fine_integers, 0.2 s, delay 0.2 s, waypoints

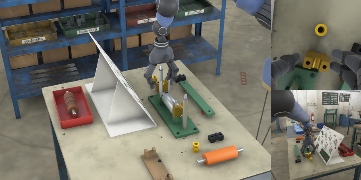R 579 -362 42, 1 0 -100, -100 -2 -1, 64, tips 0 -44 177, 15 43 178, -15 43 178. Base. Camera 1438 1013 1034, -39 -75 -54, -87 48 -3
57930,-36226,4212,-22429,21948,-137,6437,0,-4427,17651,1517,4255,17780,-1517,4265,17782,0,0,0

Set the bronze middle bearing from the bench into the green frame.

57849,-36146,3985,-22299,22030,-126,6466,0,-4367,17655,1517,4197,17775,-1517,4218,17790,6,3,8
